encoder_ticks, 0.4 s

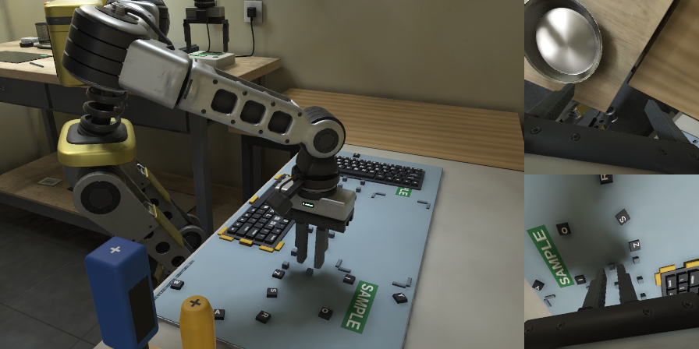R joints 81 105 -105 99 -91 66 -50, 247 -562 43, 0 0 -100, -69 72 0, 18. L joints 133 87 -114 135 -75 101 -70, 279 316 236, 0 0 -100, 87 -50 0, 110. Torso joints 372. Base. Camera -3 -1070 452, 29 86 -43, 95 -32 0
2970,3248,848,3176,1009,2800,1479,18,3558,3033,747,3587,1194,3199,1251,110,372,0,0,2048

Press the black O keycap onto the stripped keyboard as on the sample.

2969,3210,825,2936,1115,2787,1260,18,3557,3033,747,3588,1194,3199,1251,110,372,0,0,2048
